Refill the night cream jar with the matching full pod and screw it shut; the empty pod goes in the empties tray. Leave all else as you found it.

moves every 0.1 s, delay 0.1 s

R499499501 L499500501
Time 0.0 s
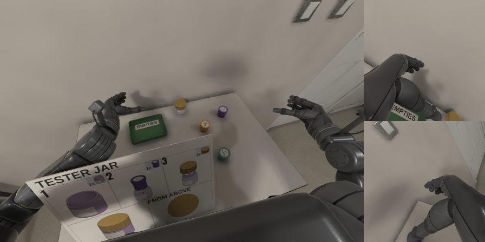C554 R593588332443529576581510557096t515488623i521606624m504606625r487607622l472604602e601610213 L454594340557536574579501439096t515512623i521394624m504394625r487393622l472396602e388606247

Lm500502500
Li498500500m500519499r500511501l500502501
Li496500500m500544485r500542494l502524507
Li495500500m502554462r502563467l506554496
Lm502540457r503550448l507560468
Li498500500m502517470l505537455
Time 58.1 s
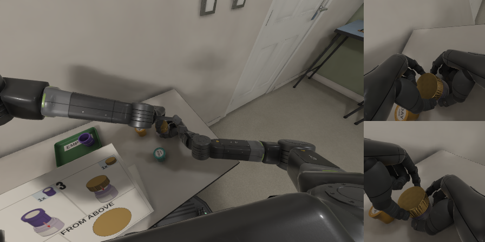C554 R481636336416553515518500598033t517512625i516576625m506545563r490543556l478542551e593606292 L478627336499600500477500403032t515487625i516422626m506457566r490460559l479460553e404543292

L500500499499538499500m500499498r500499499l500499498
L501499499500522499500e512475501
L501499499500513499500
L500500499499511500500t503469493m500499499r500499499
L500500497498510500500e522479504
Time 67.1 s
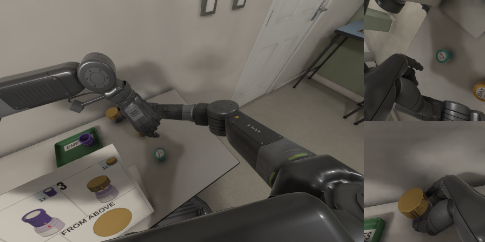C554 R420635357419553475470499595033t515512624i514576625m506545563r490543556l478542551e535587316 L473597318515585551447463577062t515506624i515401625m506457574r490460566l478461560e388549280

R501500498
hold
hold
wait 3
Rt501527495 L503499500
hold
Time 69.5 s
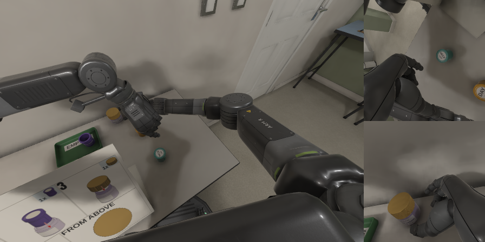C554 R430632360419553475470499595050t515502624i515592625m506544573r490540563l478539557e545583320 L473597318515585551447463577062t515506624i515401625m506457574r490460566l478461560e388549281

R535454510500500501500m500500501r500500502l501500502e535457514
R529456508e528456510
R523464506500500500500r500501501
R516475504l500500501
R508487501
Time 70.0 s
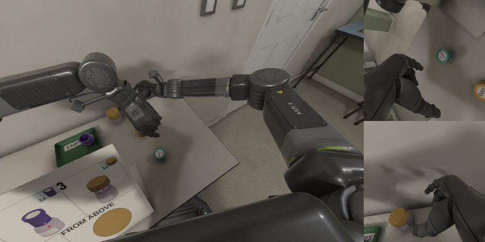C554 R447611366419553476471499596050t515502624i515592625m506543574r490540566l479539559e562565325 L473597318515585551447463577062t515506624i515401625m506457574r490460566l478461560e388549281

hold
R500498498500500500500
R500499499
hold
hold
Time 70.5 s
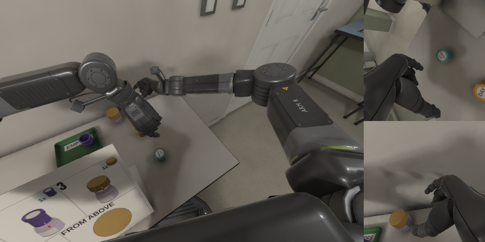C554 R448608366419553476471499596050t515502624i515592625m506543574r490540566l479539560e564562325 L473597318515585551447463577062t515506624i515401625m506457574r490460566l478461560e388549281

hold
hold
hold
hold
hold
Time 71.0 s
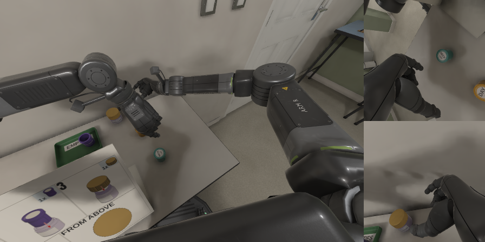C554 R448608366419553476471499596050t515502624i515592625m506543574r490540566l479539560e563562325 L473597318515585551447463577062t515506624i515401625m506457574r490460566l478461560e388549281

hold
hold
hold
hold
hold
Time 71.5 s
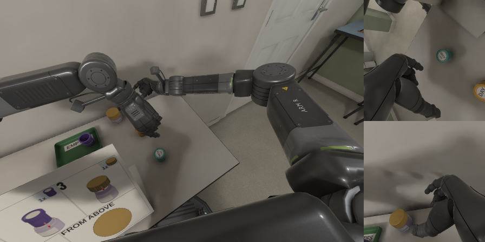C554 R448608366419553476471499596050t515502624i515592625m506543574r490540566l479539560e563562325 L473597318515585551447463577062t515506624i515401625m506457574r490460566l478461560e388549281

done
